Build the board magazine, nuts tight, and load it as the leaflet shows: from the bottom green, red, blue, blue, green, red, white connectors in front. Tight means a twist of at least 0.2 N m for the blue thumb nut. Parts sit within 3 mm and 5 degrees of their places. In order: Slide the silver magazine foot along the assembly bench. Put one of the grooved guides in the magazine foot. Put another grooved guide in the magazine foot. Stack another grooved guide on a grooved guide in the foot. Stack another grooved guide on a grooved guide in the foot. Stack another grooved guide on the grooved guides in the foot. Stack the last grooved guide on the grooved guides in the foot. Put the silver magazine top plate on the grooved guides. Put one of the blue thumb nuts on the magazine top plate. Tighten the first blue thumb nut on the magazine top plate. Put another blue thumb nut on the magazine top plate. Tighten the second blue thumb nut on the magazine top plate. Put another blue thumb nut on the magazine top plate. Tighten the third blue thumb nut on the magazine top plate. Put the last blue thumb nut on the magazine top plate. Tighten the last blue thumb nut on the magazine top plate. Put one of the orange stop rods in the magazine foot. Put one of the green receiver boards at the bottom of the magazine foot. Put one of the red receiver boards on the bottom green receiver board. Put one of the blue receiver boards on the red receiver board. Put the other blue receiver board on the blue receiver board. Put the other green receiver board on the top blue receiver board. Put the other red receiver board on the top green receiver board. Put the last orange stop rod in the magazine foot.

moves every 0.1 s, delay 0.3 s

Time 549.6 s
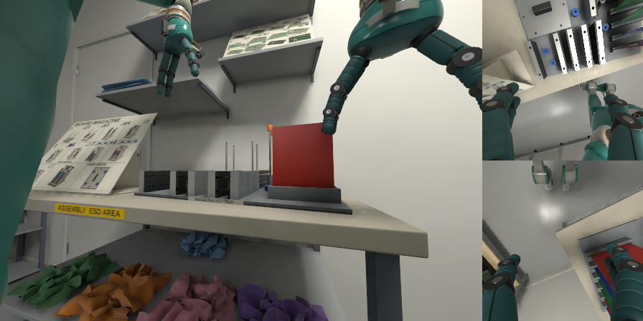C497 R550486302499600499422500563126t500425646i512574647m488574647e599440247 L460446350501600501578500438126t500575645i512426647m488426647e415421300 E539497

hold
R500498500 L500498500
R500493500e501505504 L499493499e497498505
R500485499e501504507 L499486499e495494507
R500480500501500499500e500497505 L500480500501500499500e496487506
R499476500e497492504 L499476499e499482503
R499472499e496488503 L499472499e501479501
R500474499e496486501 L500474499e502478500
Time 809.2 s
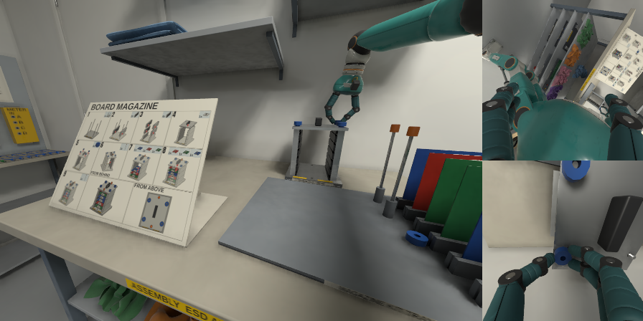C516 R591509406494599516409488540018t500481645i512517647m488515646e600461323 L442539157520558579474425561126t500575645i512426647m488426647e503508091 E454516

R499500500497551510500
R499500501497551510500
R499501501497551509500e500495498
R499501501497551509500
R499501501498551509500
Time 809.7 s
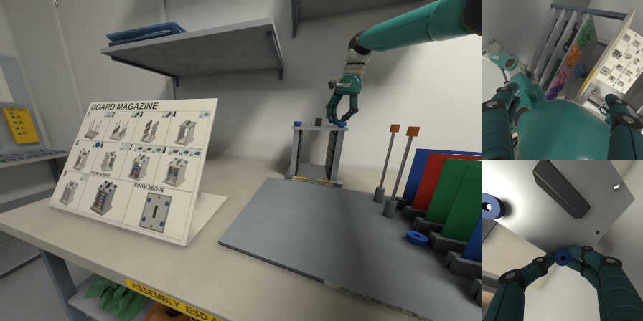C516 R591509406493599516484483597018t500481645i512517647m488515646e600461323 L442539157520558579474425561126t500575645i512426647m488426647e503508091 E454516

R499501501498551509500
R499501501497551509500
R500501501497551509500
R500501501497551509500i500491497m500497500
R500501501498551509500
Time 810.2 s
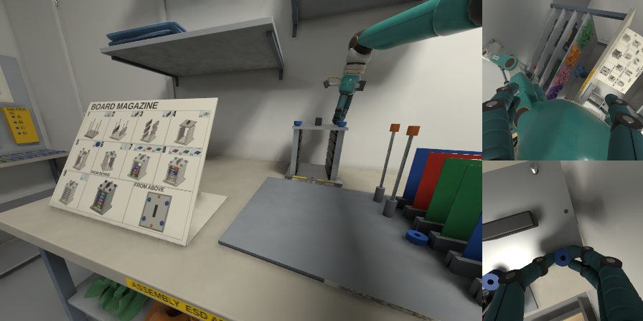C516 R590508406494598517573493568017t500481645i512516647m488515645e600459322 L442539158520558579474425561126t500575645i512426647m488426647e503507091 E454516

R499501501498551509500
R499500501497550509500
R500501501497551509500
R500501501497551509500
R499501501497551509500
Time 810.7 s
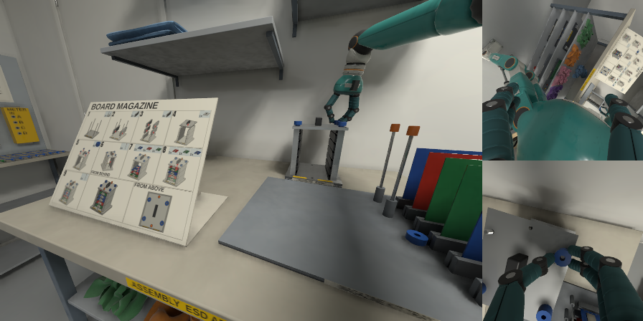C516 R590508406495598517597509477018t500480645i512516646m488515646e601459322 L442539158520558579474425561126t500575645i512426647m488426647e503507091 E454516

R499501501498547509500
R500501501499529506500
hold
R499501501500502500500
hold
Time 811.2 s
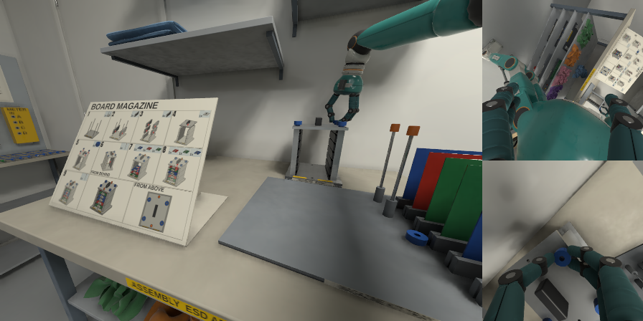C516 R591509406495598517546517413018t500480646i512515646m488514646e600459322 L442539158520558579474425561126t500575645i512426647m488426647e503507091 E454516

hold
R500500501501497500500t500507498i500495499m500498500
R500499501501493500500t500502499i500498500m500499500
R500499501501488499500t500499500i500501500m500501500
R499499501501482497500t500498500i500502500m500502500
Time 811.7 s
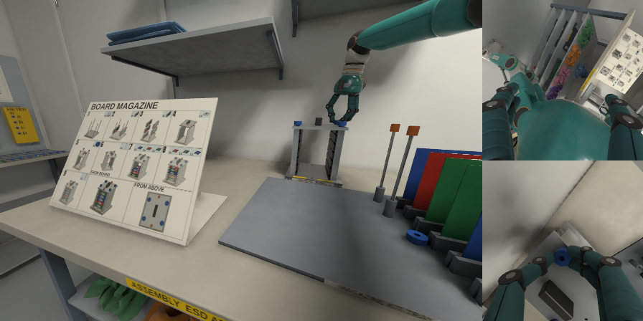C516 R591508406496598517546517413018t500480646i512515646m488514646e600459322 L442539157520558579474425561126t500575645i512426647m488426647e503507091 E454516

R500499501502468494500t500496500i500503500m500504500
R500500501503455492500t500495500i500503500m500505500
R501500501503450491500t500497500i500505500m500507500
R501500500503450491500t500499500m500508500
R501500500503450492500m500505500
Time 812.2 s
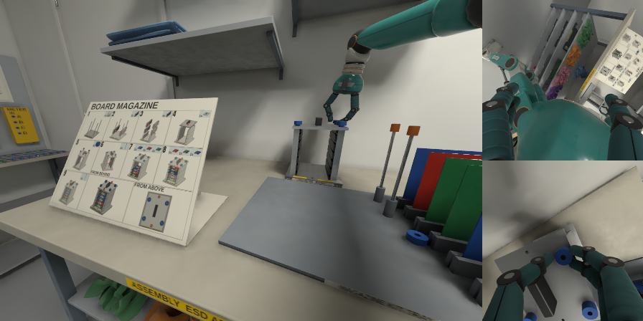C516 R590508406495598517583514447025t500476646i512519647m488518646e600459322 L442539157520558579474425561126t500575645i512426647m488426647e503507091 E454516

R500500500503449492500m500502500
R500500500503449491500m500499500
R500500500503449491500e499498499
R500500500503449491500
R500499500503449491500
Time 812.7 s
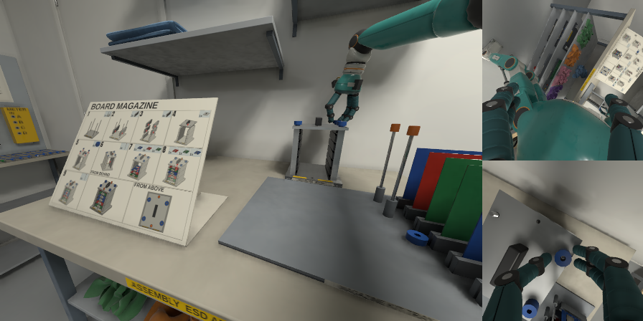C516 R590508406494598517592499540032t500475646i512523647m488524646e601460322 L442539157520558579474425561126t500575645i512426647m488426647e503507091 E454516

R500501500503449491500
R500500500503450491500
R500500500503449491500
R500500500503448491500
R500500500503449491500
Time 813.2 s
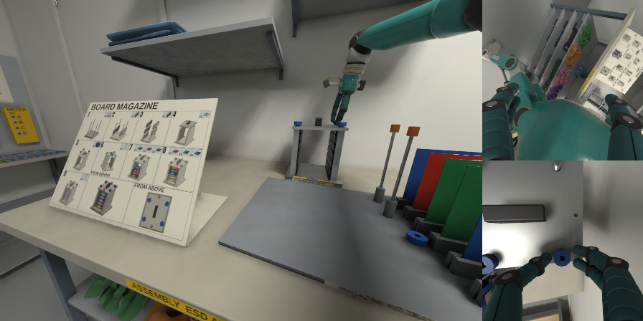C516 R590508406494598516518485597031t500475646i512523647m488523646e600460323 L442539157520558579474425561126t500575645i512426647m488426647e503508091 E454516

R500499500503450491500
R500500500503449491500
R500500500503449491500
R500500500503449491500
R500500500503449491500
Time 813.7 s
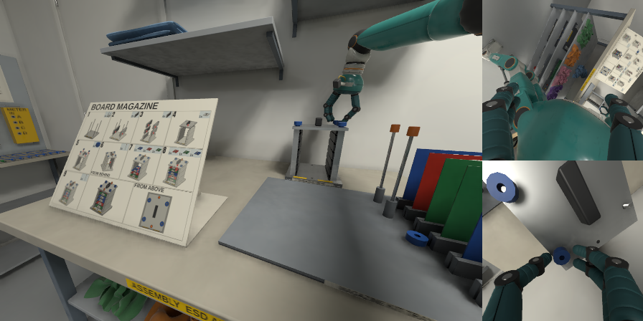C516 R590508406494599516427485567031t500475646i512523647m488523646e599461323 L442539157520558579474425561126t500575645i512426647m488426647e503508091 E454516

R500500500503449491500e499496501
R500500500503449491500
R500499500503449491500
R500500500503449491500
R500500500503449492500
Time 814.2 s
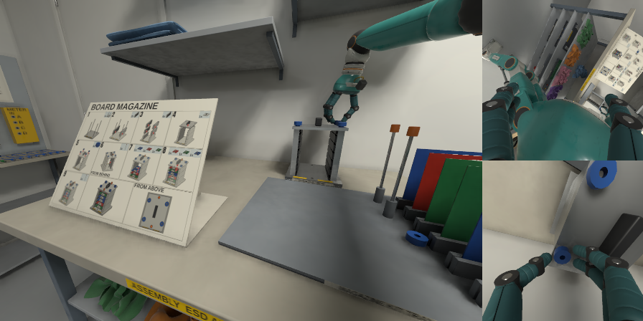C516 R590508406495599516406500467031t500475646i512523647m488523646e599460323 L442539157520558579474425561126t500575645i512426647m488426647e503508091 E454516

R500501500503449491500
R500501500503450491500
R500501500503453492500
R500501500502470495500
hold
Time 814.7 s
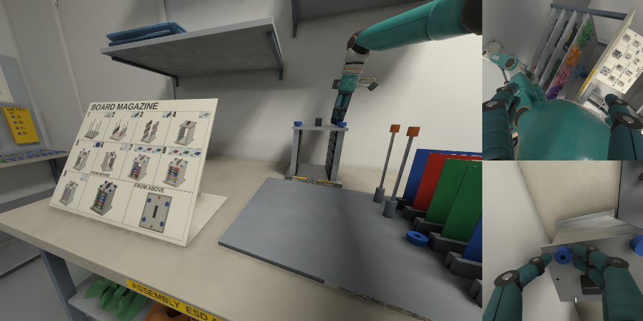C516 R590508406495599516465514407031t500475646i512523647m488523646e600461323 L442539157520558579474425561126t500575645i512426647m488426647e503508091 E454516

hold
R500500500500500500500
hold
Rt500505499i500496500m500497500
R500500500500501500500t500506499i500495500m500496500
R500500500500502500500t500506500i500495500m500496500
R500500499500504500500t500505500i500495500m500496500
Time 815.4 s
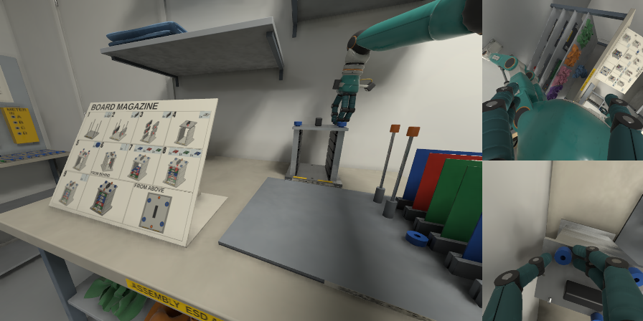C516 R590508406495599516492516402030t500475646i512523647m488523646e600461323 L442539157520558579474425561126t500575645i512426647m488426647e503508091 E454516

R500500499500507501500t500499500i500495500m500496500
R500500500499512502500t500499500i500495500m500496501
R500500500498518503500i500500499m500496501
R500500500498531506500m500495500
R500501500498544508500t500501499i500498499m500499499
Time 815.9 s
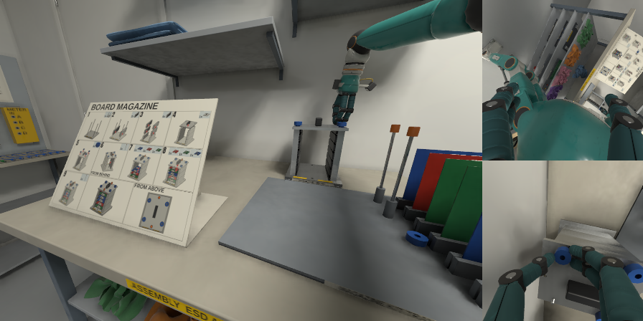C516 R590508406496599516476515404021t500478646i512517647m488517647e600460323 L442539157520558579474425561126t500575645i512426647m488426647e503508091 E454516

R500501500497550509500t500505498i500496499m500497498
R500500500497550509500t500508498i500493499m500495498
R500500501497550509500t500509497i500493498m500493497
R500500500497551509500t500506499i500495499m500495499
R500500500497551509500
